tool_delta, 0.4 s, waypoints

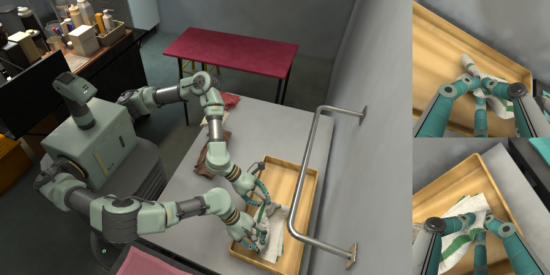R 133 914 353, 56 79 -25, -83 53 -18, 4, tips 0 -18 145, 3 -2 147, -9 3 146. L 178 866 489, 72 61 -32, 28 -69 -67, 4, tips 0 8 146, 7 -6 147, -10 -7 146. Base. Camera 1769, -3 73 68, 100 4 0

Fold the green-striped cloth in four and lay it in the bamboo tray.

R514476452503502500503t500506498i483495489m514494492 L532523472508495500496t500490495i485510490m511507493 B500500500
